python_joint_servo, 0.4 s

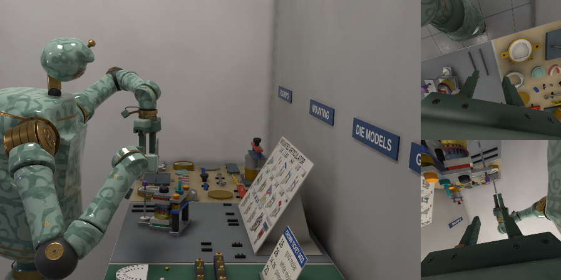R joints 29 41 -18 141 -103 67 138, 347 -57 1084, 9 97 -21, -100 10 1, 47. L joints 146 61 -123 136 -98 98 -172, 343 248 1048, 0 -1 -100, 49 87 -1, 50. Torso joints 292. Base. Camera 441 -1476 1426, 7 98 -19, 100 -7 3
right.servo_j([0.503, 0.724, -0.308, 2.463, -1.793, 1.161, 2.412])
right.gripper.move(0.047)
left.servo_j([2.556, 1.068, -2.155, 2.375, -1.711, 1.704, -3.002])
left.gripper.move(0.050)
torso.move(0.292)
base.move(0.000, 0.000, 0.000)

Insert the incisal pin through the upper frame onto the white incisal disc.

right.servo_j([0.305, 0.856, -0.055, 2.418, -1.529, 1.211, 2.159])
right.gripper.move(0.050)
left.servo_j([2.556, 1.067, -2.156, 2.375, -1.713, 1.705, -3.002])
